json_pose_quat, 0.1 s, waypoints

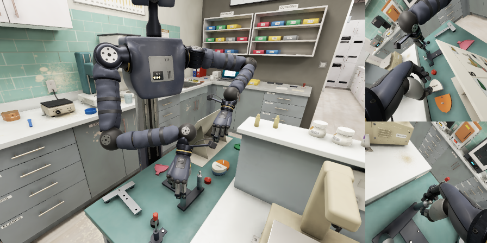R 471 -111 77, 0 0 -100, 66 -76 0, 14, tips 15 33 124, 24 62 125, 6 61 125, -10 43 56, -22 42 51. L 358 160 171, 0 0 -100, -44 90 0, 16, tips 15 -31 124, 24 -62 126, 7 -62 126, -10 -40 66, -21 -39 59. Base. Camera 867 -377 566, -77 51 -39, 55 84 1
{"right": {"position": [0.471, -0.111, 0.077], "rotation": [0.000, -0.937, -0.350, 0.002], "gripper": 0.014, "thumb": [0.015, 0.033, 0.124], "index": [0.024, 0.062, 0.125], "middle": [0.006, 0.061, 0.125], "ring": [-0.010, 0.043, 0.056], "little": [-0.022, 0.042, 0.051]}, "left": {"position": [0.358, 0.160, 0.171], "rotation": [0.001, 0.226, -0.974, -0.001], "gripper": 0.016, "thumb": [0.015, -0.031, 0.124], "index": [0.024, -0.062, 0.126], "middle": [0.007, -0.062, 0.126], "ring": [-0.010, -0.040, 0.066], "little": [-0.021, -0.039, 0.059]}, "base": [0.000, 0.000, 0.000]}

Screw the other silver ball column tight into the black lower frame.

{"right": {"rotation": [0.000, -0.935, -0.354, 0.001], "gripper": 0.001, "thumb": [0.015, 0.036, 0.124], "index": [0.023, 0.061, 0.125], "middle": [0.006, 0.060, 0.124]}, "left": {"position": [0.359, 0.160, 0.172], "rotation": [-0.001, 0.231, -0.973, -0.007], "thumb": [0.015, -0.032, 0.124], "index": [0.024, -0.063, 0.126]}}
